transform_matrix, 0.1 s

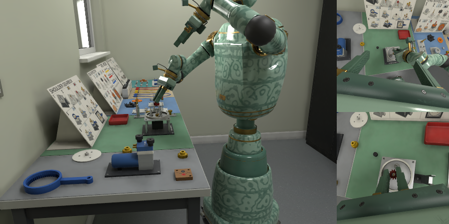R 503 -22 977, 57 5 -82, 9 -100 0, 17. L 421 109 1250, 52 -41 -75, -55 -83 7, 110. Base. Camera 821 1164 1268, -29 -92 -28, -95 31 -3
right matrix: 0.820 0.090 0.565 0.503 0.076 -0.996 0.050 -0.022 0.567 0.002 -0.824 0.977; gripper: 0.017
left matrix: 0.652 -0.550 0.522 0.421 -0.372 -0.832 -0.412 0.109 0.661 0.074 -0.747 1.250; gripper: 0.110
base: 0.000 0.000 0.000

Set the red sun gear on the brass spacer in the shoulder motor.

right matrix: 0.826 0.091 0.557 0.502 0.083 -0.996 0.040 -0.022 0.558 0.013 -0.830 0.972; gripper: 0.000
left matrix: 0.652 -0.550 0.522 0.421 -0.372 -0.832 -0.412 0.108 0.661 0.074 -0.747 1.250
